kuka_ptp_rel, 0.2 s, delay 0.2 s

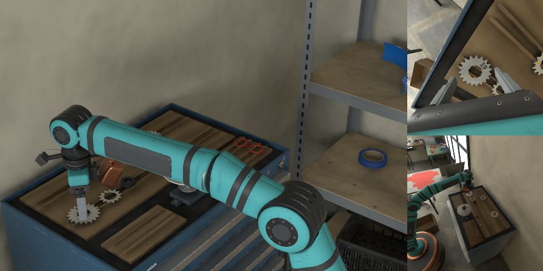R joints 12 23 64 0 92 142, 870 -174 49, 0 0 -100, 44 -90 0, 86. Camera 216 1048 1073, 23 -82 -52, -96 -26 -1

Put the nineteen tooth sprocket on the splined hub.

PTP_REL {A1 0.02, A2 -0.13, A3 0.95, A4 0.00, A5 -0.82, A6 -0.01}
